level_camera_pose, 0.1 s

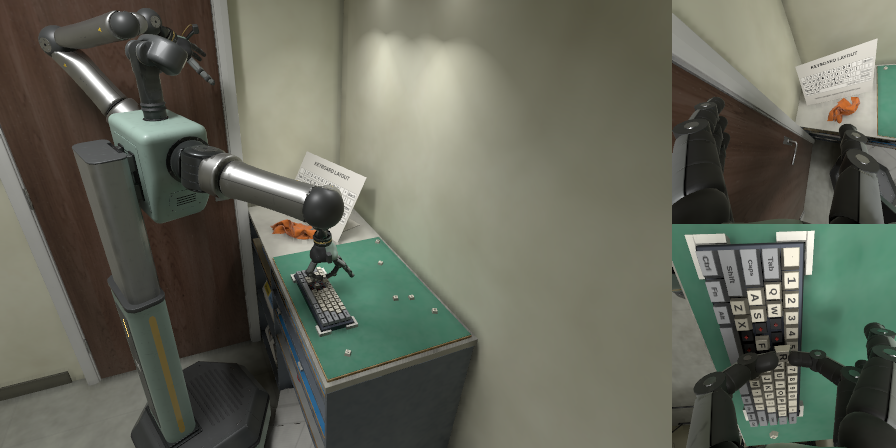R -22 806 1072, 5 100 1, 91 -5 40, 9, tips 0 -15 129, 23 91 138, 0 12 131, -23 91 138. L -467 197 1484, 45 64 62, 47 41 -78, 126, tips 0 76 145, 23 -74 147, 0 -74 147, -23 -74 147. Base. Camera 871, 1 48 88, 100 -2 0
R494702518505600501591495540009t500500500i500500500m500500500r500500500 L383549621545564562547541422126t500500500i500500500m500500500r500500500 B500500500

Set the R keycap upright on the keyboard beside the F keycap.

R493703519505600501593495536000t500502499m500497499
